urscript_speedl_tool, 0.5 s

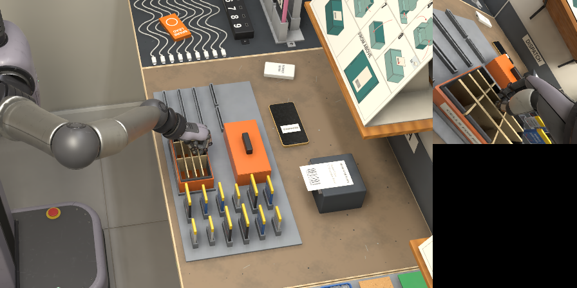R -7 1372 1166, 9 100 -1, 96 -8 27, 0, tips 13 33 105, 20 46 105, 6 45 106, -8 33 48. Base. Camera 1433, 2 76 65, 100 -3 0

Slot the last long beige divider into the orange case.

speedl(in_tool([0.013, 0.006, -0.082, 0.02, 0.01, 0.01]), a=5)
rq_move(217)
set_thumb([0.000, -0.013, 0.001])
set_index([0.000, 0.011, 0.000])
set_middle([0.000, 0.015, 0.000])
set_ring([0.000, -0.001, 0.009])
set_base([0.000, 0.000, 0.000])
